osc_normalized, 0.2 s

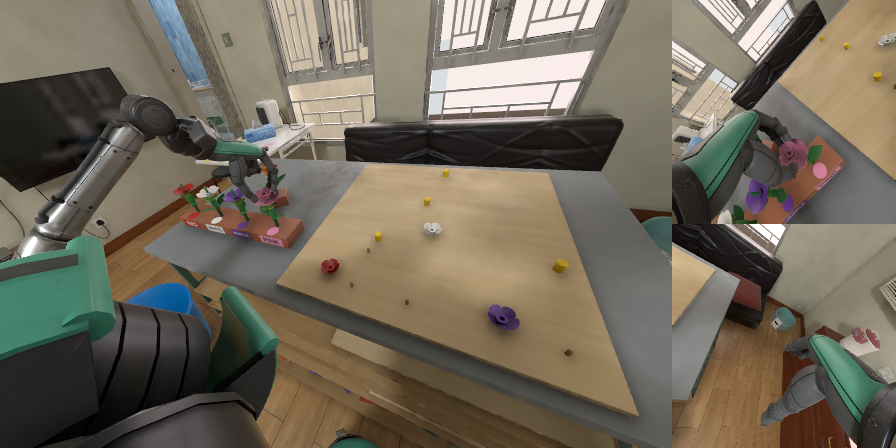R 482 -323 1134, 0 0 -100, 100 0 0, 96, tips 15 -12 123, 21 106 124, 4 106 125, -13 107 122, -28 104 102. L 335 511 987, 4 4 -100, -99 -10 -5, 32, tips 15 -22 124, 24 -69 125, 6 -69 125, -10 -41 61, -21 -40 56. Base. Head 45 30. Camera 166 64 1214, 48 61 -62, 69 -71 -16

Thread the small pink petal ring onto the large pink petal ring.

[0.000, 0.000, 0.000, 0.000, 0.000, 0.000, -1.00, 0.000, 0.000, 0.000, 0.000, 0.000, 0.000, 0.000, 0.000, 0.000, 0.000, 0.000, 0.000, 0.000, 0.000, 0.000, 0.001, 0.000, -0.026, 0.000, 0.000, 0.000, 0.64, 0.000, 0.000, 0.000, 0.000, 0.000, 0.000, 0.000, 0.000, 0.000, 0.000, 0.000, 0.000, 0.000, 0.000, 0.000, 0.000, 0.000, 0.000, 0.000, 0.000]
